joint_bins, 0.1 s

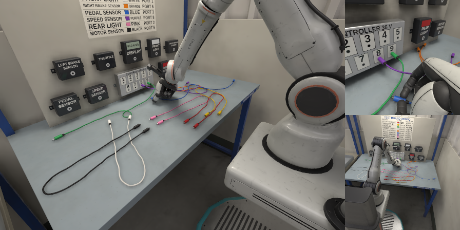R joints 6 33 113 57 -20 12, 741 -87 0, 43 26 -86, 52 -86 0, 0, tips 25 52 154, 26 78 156, 9 62 91, -14 59 81, -31 59 73. Torso joints 488. Base. Camera 85 503 422, 57 -64 -52, -76 -65 -2

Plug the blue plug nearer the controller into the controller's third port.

128 121 133 145 127 116 0 128 125 130 128 130 129 128 129 127 128 129 128 128 128 128 128 128 128 128
